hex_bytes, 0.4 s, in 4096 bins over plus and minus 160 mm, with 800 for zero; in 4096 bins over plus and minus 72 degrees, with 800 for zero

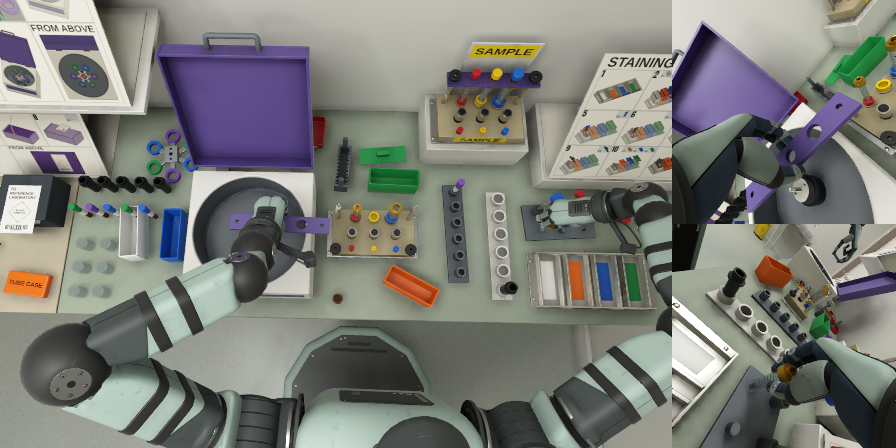R 488 964 241, 0 100 -1, -99 0 11, 9, tips 12 28 104, 20 51 106, 6 50 105, -8 34 54. L -112 833 214, 1 100 -1, -2 -1 -100, 27, tips 11 -18 104, 20 -58 105, 5 -58 105, -8 -36 46. Base. Camera 1036, 0 97 25, 100 0 0

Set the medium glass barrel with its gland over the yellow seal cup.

80B88E63A7FE80182CFFF7FE80F8028008008007FB7F08008008017EB800800800800800800D8B800800800800800800800800800800800800800800800
